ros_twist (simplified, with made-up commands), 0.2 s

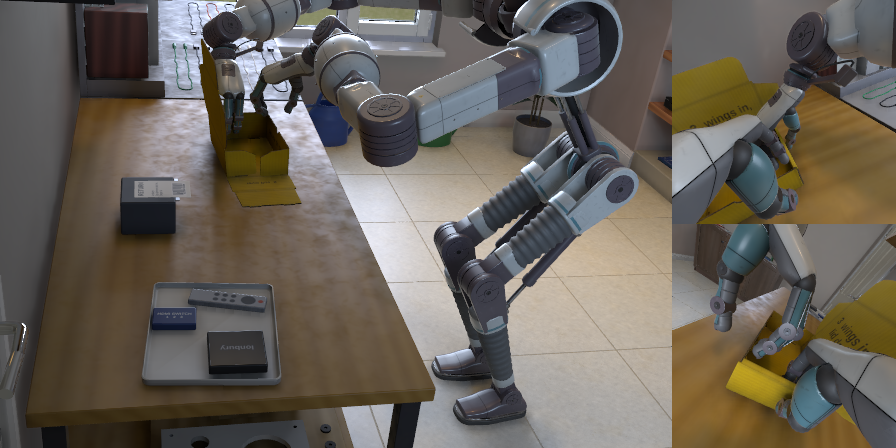R 765 -191 798, 0 6 -100, 4 100 6, 3, tips 21 47 151, 31 68 153, 6 72 153. L 655 -174 861, 1 -26 -97, -100 2 -1, 42, tips 21 -27 153, 30 -89 155, 6 -89 155. Base. Camera 1028 1817 1633, -24 -85 -48, -97 22 9

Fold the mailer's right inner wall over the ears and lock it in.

right_twist: {linear: {x: 0.000, y: 0.000, z: 0.000}, angular: {x: 0.00, y: 0.00, z: 0.00}}
right_gripper: {position: 0.000}
right_thumb: {thumb_x: 0.000, thumb_y: 0.000, thumb_z: 0.000}
right_index: {index_x: 0.000, index_y: 0.000, index_z: 0.000}
right_middle: {middle_x: 0.000, middle_y: 0.000, middle_z: 0.000}
left_twist: {linear: {x: 0.001, y: -0.026, z: -0.016}, angular: {x: 0.00, y: 0.00, z: 0.27}}
left_gripper: {position: 0.043}
left_thumb: {thumb_x: 0.000, thumb_y: 0.000, thumb_z: 0.000}
left_index: {index_x: 0.000, index_y: 0.000, index_z: 0.000}
left_middle: {middle_x: 0.000, middle_y: 0.000, middle_z: 0.000}
cmd_vel: {linear: {x: 0.000, y: 0.000}, angular: {z: 0.00}}
